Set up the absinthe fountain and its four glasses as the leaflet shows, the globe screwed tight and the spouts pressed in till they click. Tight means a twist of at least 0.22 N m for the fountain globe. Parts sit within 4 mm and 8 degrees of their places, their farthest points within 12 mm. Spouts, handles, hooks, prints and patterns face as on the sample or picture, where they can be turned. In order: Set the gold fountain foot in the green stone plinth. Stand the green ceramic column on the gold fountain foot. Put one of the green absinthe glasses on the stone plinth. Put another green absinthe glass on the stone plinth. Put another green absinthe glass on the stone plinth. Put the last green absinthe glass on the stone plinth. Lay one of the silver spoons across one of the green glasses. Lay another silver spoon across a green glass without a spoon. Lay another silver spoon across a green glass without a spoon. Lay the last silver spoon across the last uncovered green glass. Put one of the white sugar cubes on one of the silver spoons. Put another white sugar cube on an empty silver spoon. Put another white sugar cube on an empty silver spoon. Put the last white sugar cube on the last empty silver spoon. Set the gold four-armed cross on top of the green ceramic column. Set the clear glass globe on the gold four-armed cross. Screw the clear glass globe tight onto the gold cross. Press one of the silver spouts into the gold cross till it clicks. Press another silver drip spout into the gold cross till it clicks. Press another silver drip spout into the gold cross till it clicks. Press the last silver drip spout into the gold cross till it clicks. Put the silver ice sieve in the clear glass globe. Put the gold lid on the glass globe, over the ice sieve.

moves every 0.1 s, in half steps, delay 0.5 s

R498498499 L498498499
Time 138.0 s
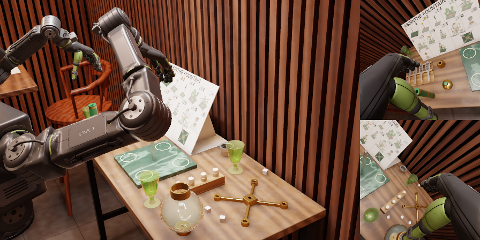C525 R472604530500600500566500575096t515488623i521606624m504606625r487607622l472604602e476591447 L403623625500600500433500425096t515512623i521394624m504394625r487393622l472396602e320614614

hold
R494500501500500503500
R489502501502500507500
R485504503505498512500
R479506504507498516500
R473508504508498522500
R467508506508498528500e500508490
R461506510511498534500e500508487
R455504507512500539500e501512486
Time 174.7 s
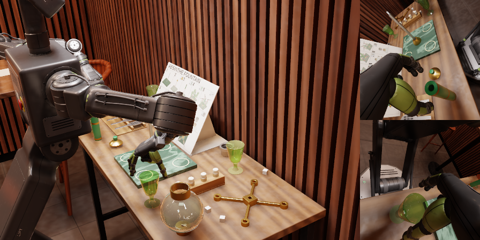C525 R462684536500600500404500527096t515491624i524603625m506604625r490540567l478539560e491601468 L393663663500600500430500571064t515493624i524414625m506414625r490460566l479460559e311602657

L498540496t500496500i500505500m500505500
L498534499t500496500i500505500m500505500
L498526499t500496500i500505500m500505500
L500516497t500496500i500505500m500505500
L501506498t500496500i500505500m500505500
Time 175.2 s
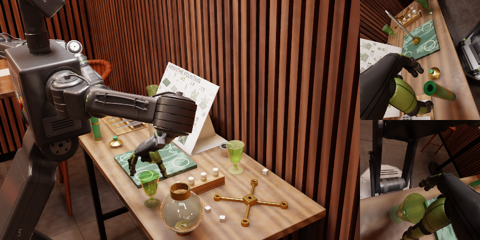C525 R462684536500600500404500527096t515491624i524603625m506604625r490540567l478539560e491601468 L393667662500600500430500571056t515489624i524418625m506418625r490460566l479460559e311602657

Lt500496500i500505500m500505500
Lt500496500i500505500m500505500
Lt500496500i500505500m500505500
Lt500496500i500505500m500505500
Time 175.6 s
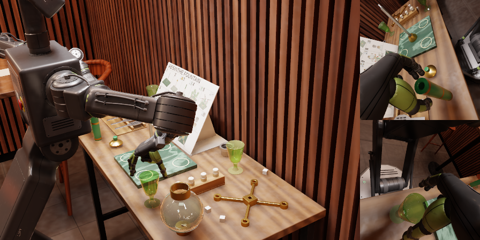C525 R462684536500600500404500527096t515491624i524603625m506604625r490540567l478539560e491601468 L393674662500600500430500571046t515485624i524424626m506424625r490460566l479460559e313601659

Lt500496500i500506500m500505500
Lt500495500i500506500m500505500
Lt500500499i500501500m500505500
Lt500495499i499502499m500501499
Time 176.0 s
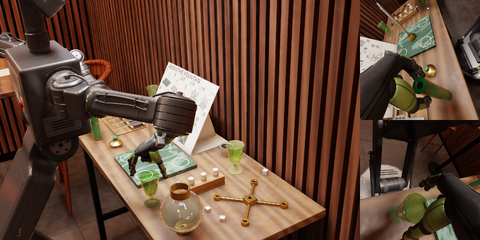C525 R462684536500600500404500527096t515491624i524603625m506604625r490540567l478539560e491601468 L393675662500600500430500571035t515480624i524430626m506430625r490460566l479460559e313601659

Lt501489498i499505498m500503498r500500498l500500498
Lt501485497i499506498m500504498r500500497
Lt501489498i499505499l501500497
Lt501489498i499506499r500500497
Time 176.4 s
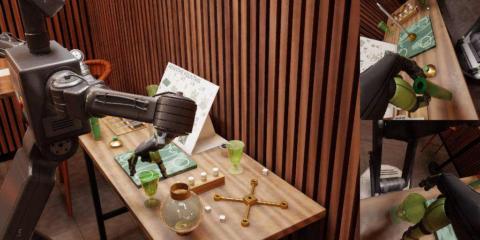C525 R462684536500600500404500527096t515491624i524603625m506604625r490540567l478539560e491601468 L393675662500600500430500571029t515479624i524435626m506436626r490460566l479460559e313601659

Lr500500497l501499498
Li499507498l501500498
Lt501488498m499505498r500500497l500500498
Ll500500498
L503490497t501487497r500499497l500500498
L508474491m500505498l500499498
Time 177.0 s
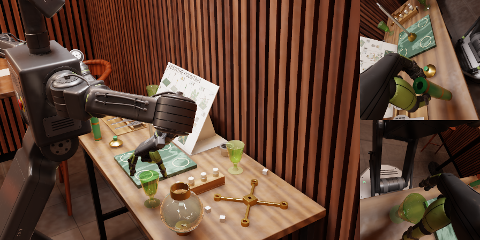C525 R462684536500600500404500527096t515491624i524603625m506604625r490540567l478539560e491601468 L393675662500600500430500571027t515476624i524434626m507435625r490460562l479460556e313601659

L522456479t501486497i499507498m500506498r500499498l500499498
L539442465i499508498
L558432452t501485497r499499499l500499499
L568422442l500499499
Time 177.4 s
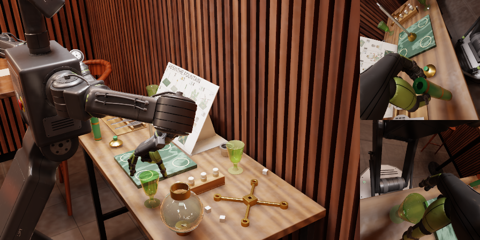C525 R462684536500600500404500527096t515491624i524603625m506604625r490540567l478539560e491601468 L393674662500600500430500571027t515476625i524435626m506435625r490460559l479460554e313601659

L572414437r499499499
L570414436m500507497r500499499
L570414436
L570414436498500499500
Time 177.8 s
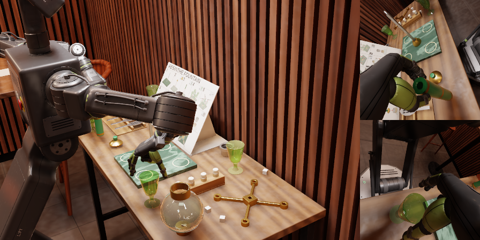C525 R462684536500600500404500527096t515491624i524603625m506604625r490540567l478539560e491601468 L401663656500600500430500571026t515476624i524435626m506435625r490459557l478459552e315601661

L569414435e597478543
L568414432e602462537
L571416432e612454530
L571420432
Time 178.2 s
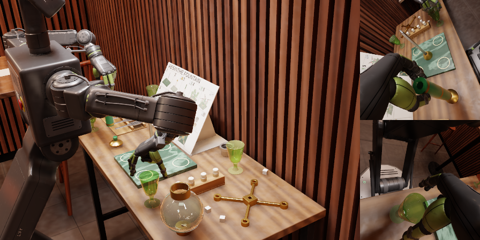C525 R462684536500600500404500527096t515491624i524603625m506604625r490540567l478539560e491601468 L416645643500600501430499571026t515476625i524435626m506435625r490458556l478458551e328600670

L573422430
L574426429
L577436428e615440483
L578444430
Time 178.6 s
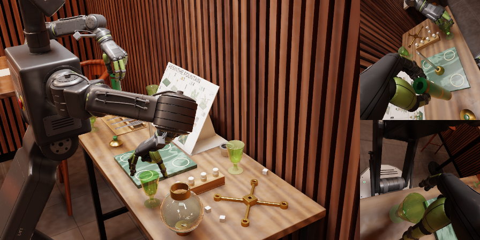C525 R462684536500600500404500527096t515491624i524603625m506604625r490540567l478539560e491601468 L432628629500600500430500571026t515476625i524435626m506435625r490458556l478458551e350593679

L569460438
L553480451
L532492470
L512498489
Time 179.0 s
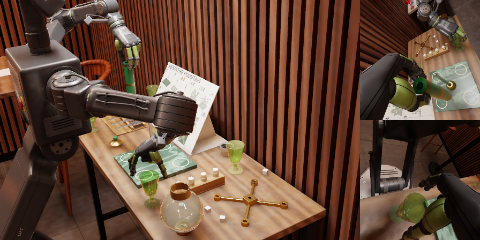C525 R462684536500600500404500527096t515491624i524603625m506604625r490540567l478539560e491601468 L448612614500600500430500571026t515476625i524435626m506435625r490458556l478458551e376581678

hold
hold
hold
hold
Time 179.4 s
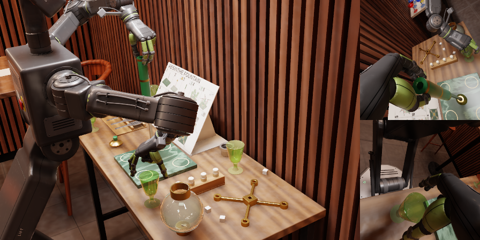C525 R463684536500600500404500527096t515491624i524603625m506604625r490540567l478539560e491601468 L461607603500600500430499571026t515476625i524435626m506435625r490458556l478458551e392575673

L498496499
L496498499
L494502501
L494506501
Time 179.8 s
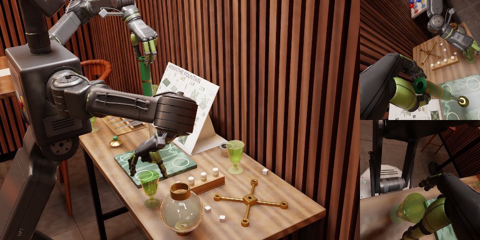C525 R462684536500600500404500527096t515491624i524603625m506604625r490540567l478539560e491601468 L461608603500600500430500571026t515476625i524435626m506435625r490458556l478458551e393575672

L493508499
L493508499
L493508499
L496508499
L497508500
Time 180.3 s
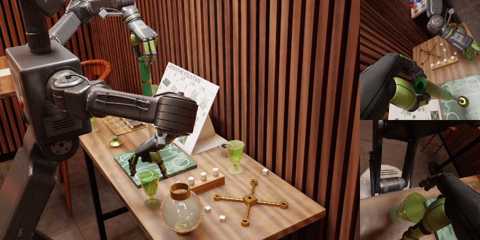C525 R462684536500600500404500527096t515491624i524603625m506604625r490540567l478539560e491601468 L461608603500600500430500571026t515476625i524435626m506435625r490458556l478458551e392576673

L497508500
L496508499
L496508499e497498500
L497508500
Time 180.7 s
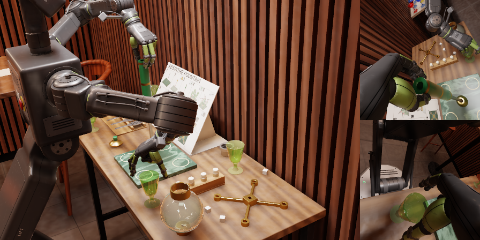C525 R462684536500600500404500527096t515491624i524603625m506604625r490540567l478539560e491601468 L460611603500600500430500571026t515476625i524435626m506435625r490458556l478458551e392577673

L497508500
L497508500
L497508500
L498508499
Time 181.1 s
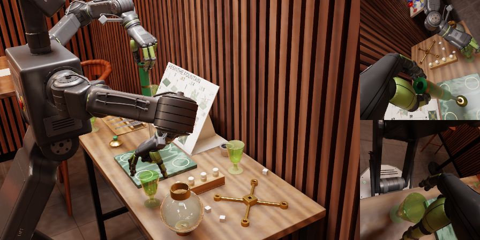C525 R462684536500600500404500527096t515491624i524603625m506604625r490540567l478539560e491601468 L460613603500600500430500571026t515476625i524435626m506435625r490458556l478458551e392578674

Lt500485496m500506498r500499500
hold
hold
hold
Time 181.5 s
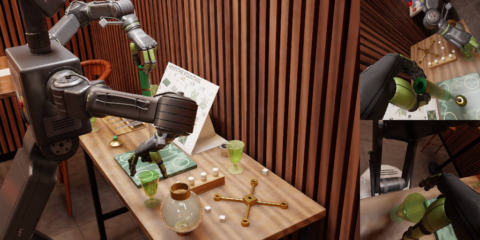C525 R462684536500600500404500527096t515491624i524603625m506604625r490540567l478539560e491601468 L460616603500600500430500571026t515476625i524435626m506435625r490458556l478458551e391578674

hold
L494496501
hold
L494496501
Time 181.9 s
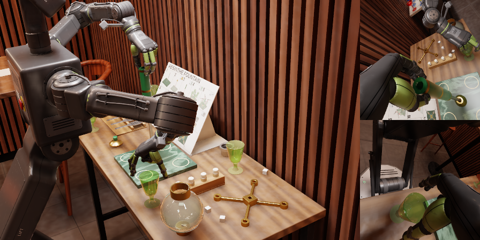C525 R462684536500600500404500527096t515491624i524603625m506604625r490540567l478539560e491601468 L460617603500600500430500571026t514476624i524435626m506435625r490457556l478458551e392579674

hold
hold
L497518500
L497540500
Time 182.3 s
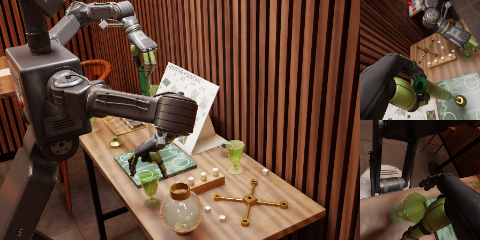C525 R462684536500600500404500527096t515491624i524603625m506604625r490540567l478539560e491601468 L460617603500600500430500571026t514476624i524435626m506435625r490457556l478458551e391579674

L497560500
L497570500
L497576500e503530505
L496576499e506530502
L497578500t502486497e505532504
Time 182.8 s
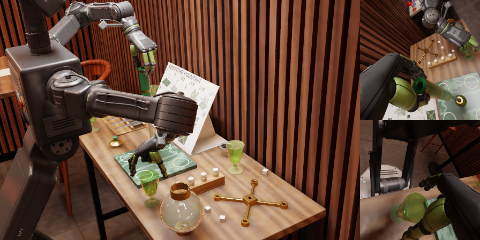C525 R462684536500600500404500527096t515491624i524603625m506604625r490540567l478539560e491601468 L460620603500600500430500571026t514476624i524435626m506435625r490457556l478458551e391581675

L497578500
L496578499
L496574499
L496560499
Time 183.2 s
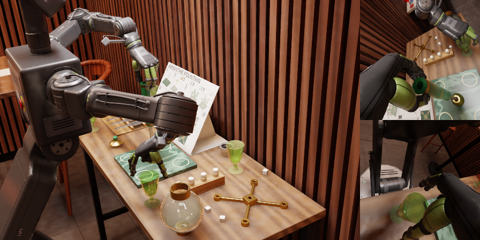C525 R462684536500600500404500527096t515491624i524603625m506604625r490540567l478539560e491601468 L460636603500600500430500571026t514476624i524435626m506435625r490457556l478458551e392588676

L496544499
L494530501
L494520501t504486496
hold
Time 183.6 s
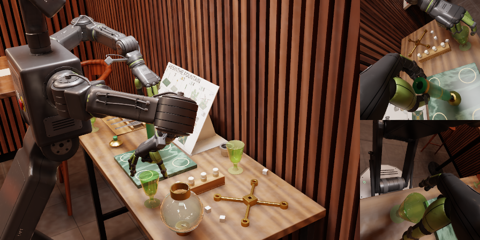C525 R463684536500600500404500527096t515491624i524603625m506604625r490540567l478539560e491601468 L460653603500600500430500571026t514476624i524435626m506435625r490457556l478458551e393596676

hold
L497500500
hold
L497496500500500500500
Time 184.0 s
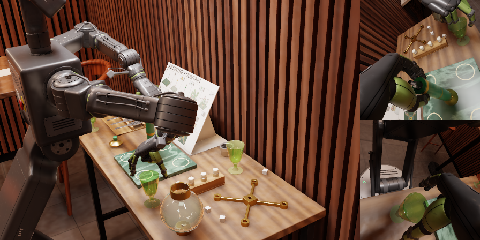C525 R462684536500600500404500527096t515491624i524603625m506604625r490540567l478539560e491601468 L460662603500600500430500571026t514475624i524435626m506434626r490457556l478458551e394600676

hold
hold
hold
hold
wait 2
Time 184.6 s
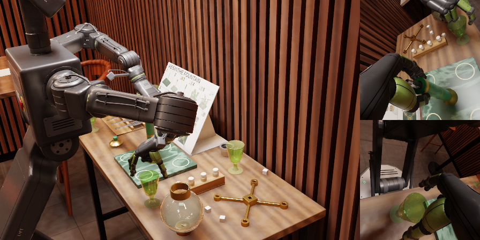C525 R462684536500600500404500527096t515491624i524603625m506604625r490540567l478539560e491601468 L460663603500600500430500571026t516475624i524435626m506434625r490457556l478458551e394601676

hold
R497500500t500501500i500499500m500498500 Lt501487497
R495510509t500507500i500494500m500494500 L497500500t500494499i499504499m500504499
R493522515i500494500 L496500499500502500500t500501500i500499500m500499500
R493528512t500507500i500494500m500494500 Lt500502500i500497500m500497500
R495528506t500507500i500494500m500494500 L496496502t500504500i500496500m500495500
R499524502t500507500i500494500m500494500 L497474500t500512500i500486500m500487500r500501502l500501502
R498518499t500507500i500494500m501494500 L496446502t500522500i500476499m500475499r500503504l501502503
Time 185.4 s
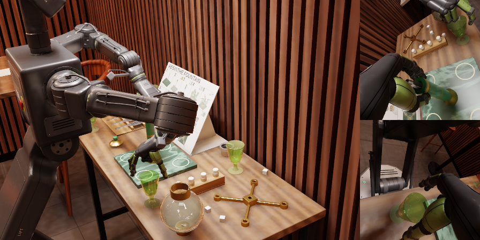C525 R462685536500600500404500527096t515491624i524602625m506603625r490540567l478539560e492601469 L460663603500600500430500571026t516475624i524435626m506434625r490457556l478458551e394601676

R498510499t500507500i500494500m501495500 L485424516t500531499i500468499m500468499r500502506l501502506
Rt500506500i500494500m500495500 L465416536502502501500t500522500i499479500r500501504l500501503
Rt500506500i500494500m500495500 L444436563500506500500m500488500r500500502
Rt500505500i500494500m500495500 L423464584500508500500i500497500r500500502l500500502
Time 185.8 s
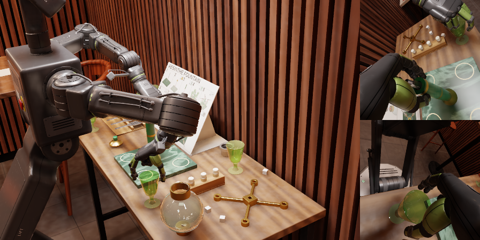C525 R462691538500600500404500527078t515501624i524593625m506595625r490540567l478539560e493604472 L460662603500600500430500572033t515478624i524431626m506430626r490457556l478458551e394600676

Rt500500501i500494500m500495500 L413492594499506502500e362514511
Rt500499500i500495500m500495500 L410512594499508502500r500500502e362518498
Ri500500501m500495500 L413526591502508501500r500500502l500500502
Ri500501500m500495500 L414534590502508501500r500500502
